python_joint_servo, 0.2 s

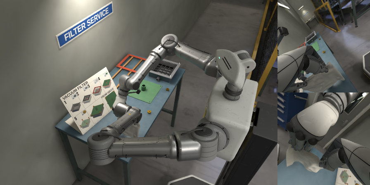R joints 86 40 -99 98 109 -29 -30, 616 0 180, 1 0 -100, 0 100 0, 0, tips 17 40 135, 18 55 136, 7 48 68, -11 47 60. L joints 78 47 -95 119 74 -31 1, 515 0 180, 1 0 -100, 0 100 0, 0, tips 18 -46 135, 17 -62 137, 7 -49 68, -11 -46 60. Torso joints 854. Base. Camera 88 780 1250, 34 -65 -68, -89 -46 0
right.servo_j([1.509, 0.704, -1.724, 1.704, 1.907, -0.510, -0.526])
right.gripper.move(0.000)
right.move_thumb(0.017, 0.040, 0.135)
right.move_index(0.018, 0.055, 0.136)
right.move_middle(0.007, 0.048, 0.068)
right.move_ring(-0.011, 0.047, 0.060)
left.servo_j([1.360, 0.823, -1.660, 2.080, 1.295, -0.545, 0.012])
left.gripper.move(0.000)
left.move_thumb(0.018, -0.046, 0.135)
left.move_index(0.017, -0.062, 0.137)
left.move_middle(0.007, -0.049, 0.068)
left.move_ring(-0.011, -0.046, 0.060)
torso.move(0.854)
base.move(0.000, 0.000, 0.000)

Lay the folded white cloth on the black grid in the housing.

right.servo_j([1.552, 0.781, -1.693, 1.767, 1.956, -0.561, -0.536])
right.gripper.move(0.001)
right.move_thumb(0.021, 0.072, 0.121)
right.move_index(0.024, 0.026, 0.120)
left.servo_j([1.428, 0.818, -1.625, 2.113, 1.350, -0.584, 0.053])
left.move_thumb(0.022, -0.080, 0.120)
left.move_index(0.024, -0.027, 0.120)
torso.move(0.853)
